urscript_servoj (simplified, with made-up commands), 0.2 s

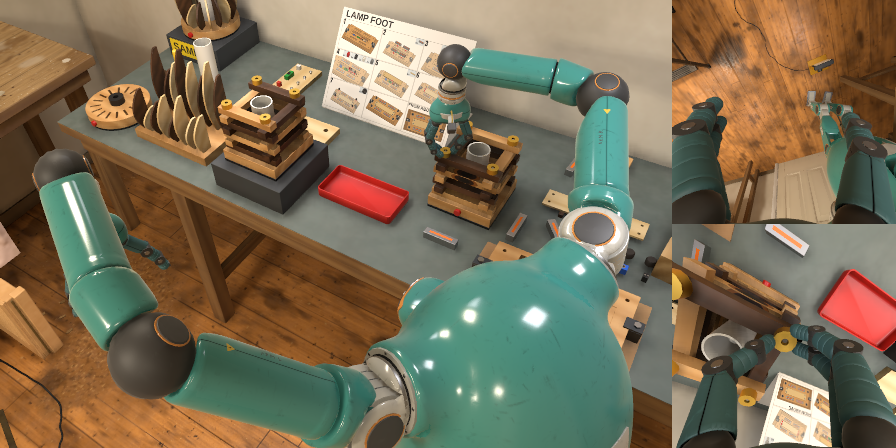R joints 102 76 -83 89 104 -89 -21, 508 -326 184, -1 0 -100, 56 83 -1, 15, tips 0 -17 145, 12 14 146, -12 16 146. L joints -6 137 20 77 135 -96 94, 400 457 359, 0 -1 -100, 0 -100 1, 126, tips 0 75 145, 12 -74 147, -12 -74 147. Torso joints 471. Base. Camera -316 449 1112, 60 -34 -73, -53 -84 -5
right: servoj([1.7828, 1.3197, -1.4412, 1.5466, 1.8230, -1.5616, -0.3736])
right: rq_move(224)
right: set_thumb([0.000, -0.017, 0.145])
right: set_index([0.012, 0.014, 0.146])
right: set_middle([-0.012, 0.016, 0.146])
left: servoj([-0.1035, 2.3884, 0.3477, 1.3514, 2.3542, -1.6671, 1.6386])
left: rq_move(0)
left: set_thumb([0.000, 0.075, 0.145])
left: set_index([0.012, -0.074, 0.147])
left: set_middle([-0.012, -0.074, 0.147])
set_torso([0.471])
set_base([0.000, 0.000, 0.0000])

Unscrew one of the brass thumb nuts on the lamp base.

right: servoj([1.7634, 1.3162, -1.4132, 1.5374, 1.8136, -1.5715, -0.8754])
right: rq_move(254)
right: set_thumb([0.000, 0.000, 0.137])
right: set_index([0.012, 0.004, 0.142])
right: set_middle([-0.012, 0.002, 0.141])
left: servoj([-0.1105, 2.3912, 0.3490, 1.3489, 2.3564, -1.6647, 1.6367])
set_base([0.000, 0.000, -0.0001])
